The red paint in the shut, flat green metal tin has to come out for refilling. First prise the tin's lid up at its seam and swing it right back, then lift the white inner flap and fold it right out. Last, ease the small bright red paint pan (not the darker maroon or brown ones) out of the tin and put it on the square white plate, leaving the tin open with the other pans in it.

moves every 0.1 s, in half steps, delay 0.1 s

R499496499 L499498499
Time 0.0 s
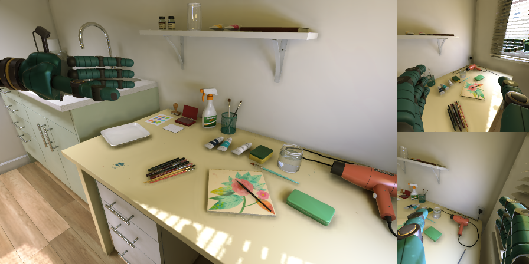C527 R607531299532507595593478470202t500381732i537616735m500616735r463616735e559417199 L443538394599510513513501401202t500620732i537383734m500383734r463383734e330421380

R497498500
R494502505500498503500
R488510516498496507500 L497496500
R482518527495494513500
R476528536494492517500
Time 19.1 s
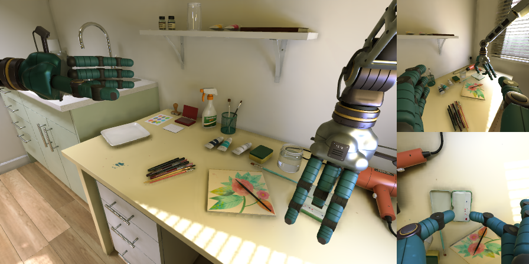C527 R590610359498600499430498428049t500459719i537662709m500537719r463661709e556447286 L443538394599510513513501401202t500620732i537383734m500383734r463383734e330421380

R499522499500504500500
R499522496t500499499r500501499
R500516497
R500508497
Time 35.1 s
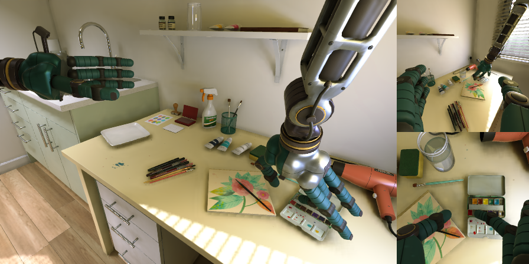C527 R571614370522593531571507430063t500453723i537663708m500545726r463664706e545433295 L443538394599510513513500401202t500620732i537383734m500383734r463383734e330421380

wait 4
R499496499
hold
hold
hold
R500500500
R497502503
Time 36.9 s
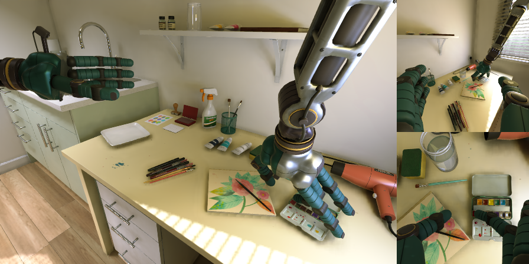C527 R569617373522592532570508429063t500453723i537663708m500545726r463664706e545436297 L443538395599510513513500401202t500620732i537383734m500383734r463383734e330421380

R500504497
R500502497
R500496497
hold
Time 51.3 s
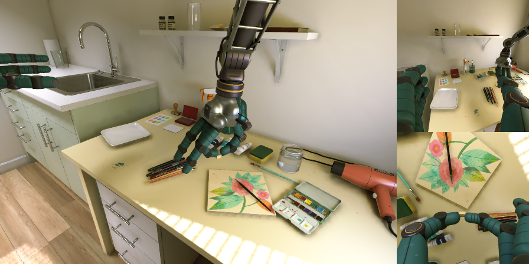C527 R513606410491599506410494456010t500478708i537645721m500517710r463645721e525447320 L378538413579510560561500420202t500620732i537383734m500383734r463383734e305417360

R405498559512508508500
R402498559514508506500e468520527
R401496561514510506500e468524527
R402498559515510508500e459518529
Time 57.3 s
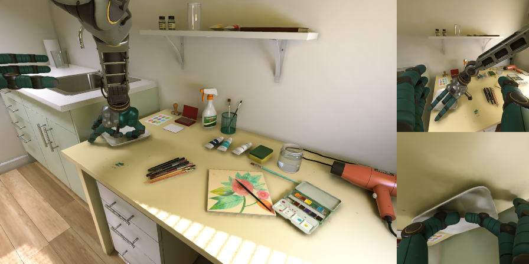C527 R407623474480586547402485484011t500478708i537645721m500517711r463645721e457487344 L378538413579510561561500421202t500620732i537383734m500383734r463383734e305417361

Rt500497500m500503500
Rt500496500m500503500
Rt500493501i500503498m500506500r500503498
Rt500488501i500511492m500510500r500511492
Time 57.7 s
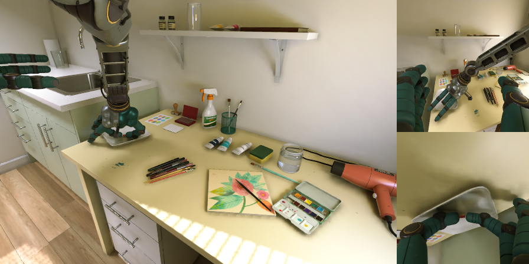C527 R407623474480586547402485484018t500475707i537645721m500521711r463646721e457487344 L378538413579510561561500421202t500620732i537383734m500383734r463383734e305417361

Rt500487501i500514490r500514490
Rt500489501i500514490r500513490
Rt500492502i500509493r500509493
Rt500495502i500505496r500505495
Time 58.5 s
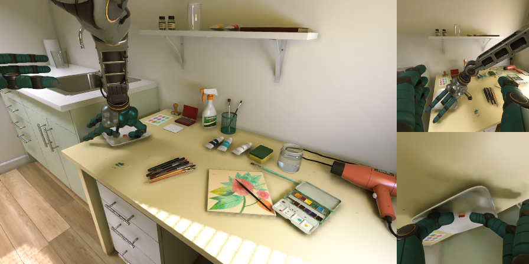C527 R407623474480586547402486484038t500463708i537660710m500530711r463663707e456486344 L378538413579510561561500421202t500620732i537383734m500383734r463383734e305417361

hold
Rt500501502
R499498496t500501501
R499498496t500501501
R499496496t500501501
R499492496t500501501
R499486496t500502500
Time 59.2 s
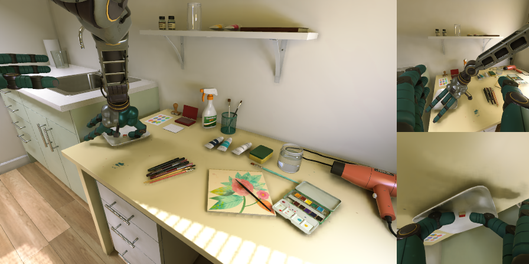C527 R407622474480586547402486484036t500465709i537661710m500530711r463663707e457486344 L378538413579510561561500421202t500620732i537383734m500383734r463383734e305417361

R502472496
R503458494t500499499m500503500
R503442489t500493501m500509503
R505430482t500490509m500512511
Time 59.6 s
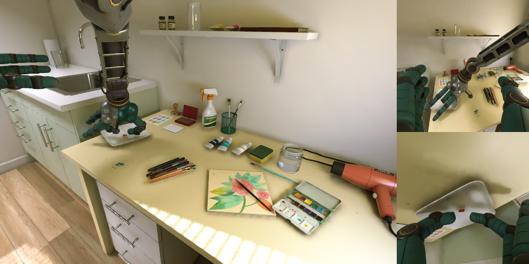C527 R408615473479585548402485484039t500465709i537661710m500532711r463663707e459476345 L378538413579509561561500421202t500620732i537383734m500383734r463383734e305417361

R508418479t500491510
R507414478m500506508
R507414478t500497504
R505422479t500495504
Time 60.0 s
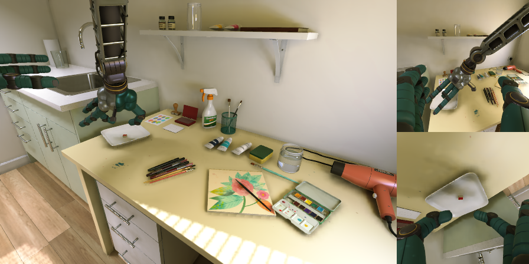C527 R410598469479585549402485484059t500455719i537661710m500543722r463663707e462456343 L378538413579509561561500421202t500620732i537383734m500383734r463383734e305417361

R505440485t500499501
R503460489t500501499
R500480494t500504496
Rt500501498
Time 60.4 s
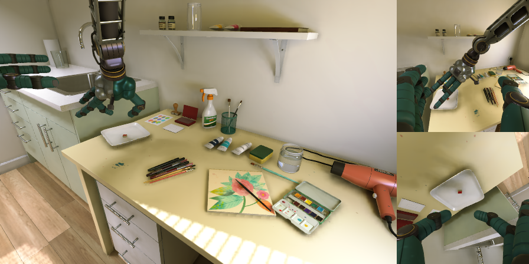C527 R411589467480585548402486484061t500454721i537661710m500543723r463663707e464448342 L378538413579509561561500421202t500620732i537383734m500383734r463383734e305417361

hold
hold
R502494496
hold
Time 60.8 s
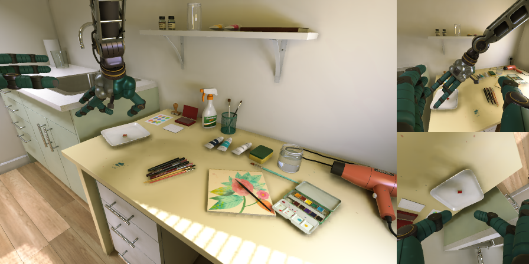C527 R411589467480586547402485484060t500455719i537661710m500543723r463663707e465448342 L378538413579510561561500421202t500620732i537383734m500383734r463383734e305417361

hold
hold
hold
hold
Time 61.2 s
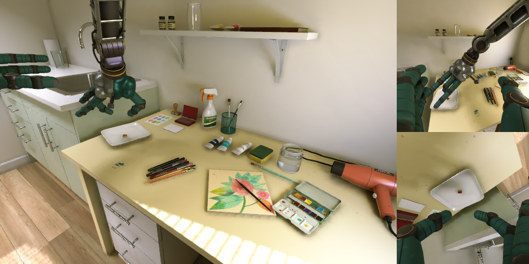C527 R411589467479586547402485484060t500455720i537661710m500543723r463663707e465448342 L378538413579510561561500421202t500620732i537383734m500383734r463383734e305417361

hold
hold
hold
hold
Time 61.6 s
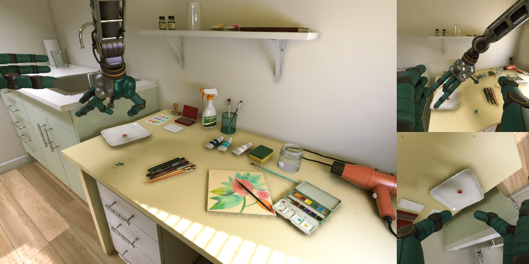C527 R411589467479586547402485484060t500455720i537661710m500543723r463663707e465448342 L378538413579510561561500421202t500620732i537383734m500383734r463383734e305417361

done
